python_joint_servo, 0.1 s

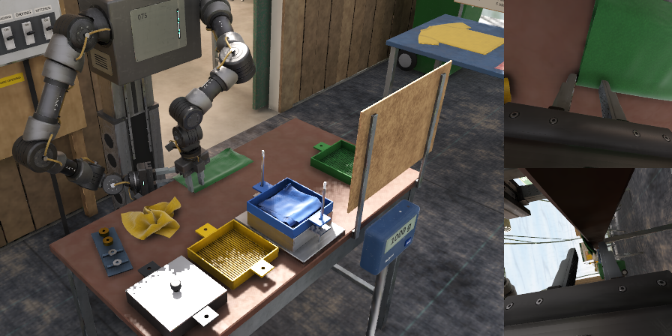R joints 7 40 -97 93 41 27 116, 253 -86 2, 51 86 -2, -1 -2 -100, 33. L joints 75 -22 -118 74 -70 -7 8, 374 -87 23, 0 10 -100, 1 99 10, 36. Torso joints 828. Base. Camera 1505 -1012 1049, -57 61 -55, 72 69 1
right.servo_j([0.123, 0.699, -1.684, 1.618, 0.714, 0.479, 2.021])
right.gripper.move(0.033)
left.servo_j([1.304, -0.384, -2.065, 1.290, -1.228, -0.117, 0.140])
left.gripper.move(0.036)
torso.move(0.828)
base.move(0.000, 0.000, 0.000)

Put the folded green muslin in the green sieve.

right.servo_j([0.125, 0.695, -1.684, 1.621, 0.710, 0.472, 2.018])
left.servo_j([1.304, -0.385, -2.064, 1.290, -1.229, -0.117, 0.140])
